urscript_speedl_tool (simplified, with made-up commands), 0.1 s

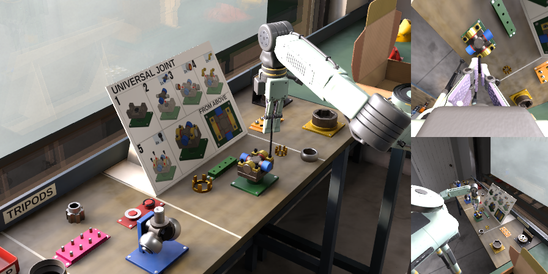R 173 703 1321, 0 100 0, -24 0 97, 4. Base. Camera 876, 0 49 87, 100 0 0

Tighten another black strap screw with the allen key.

speedl(in_tool([-0.005, -0.003, 0.000, 0.02, 0.00, -2.02]), a=5)
rq_move(255)
set_base([0.000, 0.000, 0.00])
